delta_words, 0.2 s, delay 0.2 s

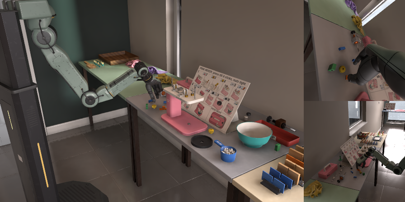R 2 674 1661, 24 97 -9, 35 0 94, 25, tips 20 25 148, 20 87 150, 8 52 90, -13 49 80. Base. Camera 1549, -1 39 92, 100 3 0

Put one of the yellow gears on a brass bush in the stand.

R left 6 down 19 away 1 close 1t500500500i500500500m500500500r500500500
